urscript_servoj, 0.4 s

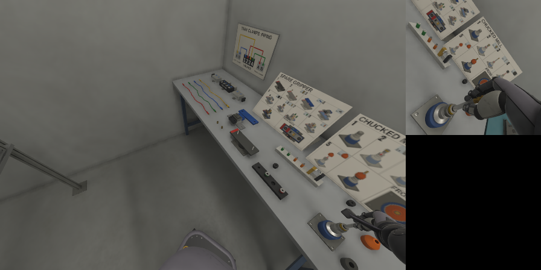R joints 156 18 -23 129 8 19 -13, 432 -335 157, 5 -3 -100, 90 -44 6, 3, tips 13 30 105, 20 45 105, 6 48 106, -9 34 53. Torso joints 786. Base. Camera 117 40 657, 56 35 -75, 53 -85 0
servoj([2.7198, 0.3097, -0.4066, 2.2590, 0.1469, 0.3389, -0.2325])
rq_move(244)
set_thumb([0.013, 0.030, 0.105])
set_index([0.020, 0.045, 0.105])
set_middle([0.006, 0.048, 0.106])
set_ring([-0.009, 0.034, 0.053])
set_torso([0.786])
set_base([0.000, 0.000, 0.0000])

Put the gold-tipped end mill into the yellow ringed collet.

servoj([2.7042, 0.3204, -0.4021, 2.2570, 0.1432, 0.3549, -0.2320])
rq_move(255)
set_thumb([0.013, 0.033, 0.104])
set_middle([0.005, 0.045, 0.105])
set_base([0.000, 0.000, 0.0003])
